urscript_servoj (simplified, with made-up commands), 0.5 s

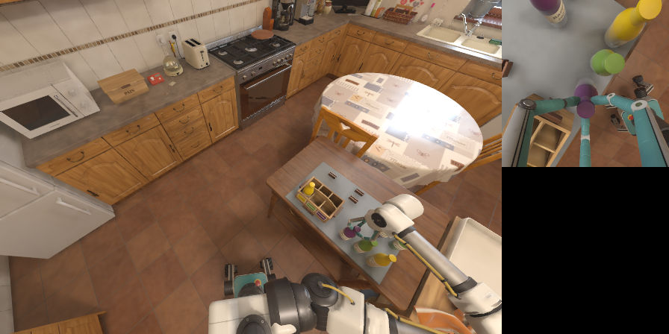R joints 58 128 -50 137 111 -79 -109, 257 -527 159, 0 0 -100, -56 83 0, 19, tips 0 -15 198, 14 9 199, -14 8 198. Torso joints 268. Base. Camera 137 -19 980, 54 -6 -84, -13 -99 -1
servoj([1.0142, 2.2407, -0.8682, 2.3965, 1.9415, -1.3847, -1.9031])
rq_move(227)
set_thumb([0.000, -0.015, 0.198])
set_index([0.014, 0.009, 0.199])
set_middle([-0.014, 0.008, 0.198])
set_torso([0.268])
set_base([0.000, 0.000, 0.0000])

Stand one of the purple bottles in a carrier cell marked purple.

servoj([0.9795, 2.1873, -0.6903, 2.3096, 2.0327, -1.5094, -1.8849])
rq_move(249)
set_thumb([0.000, 0.006, 0.190])
set_index([-0.017, -0.010, 0.184])
set_middle([0.017, -0.008, 0.184])
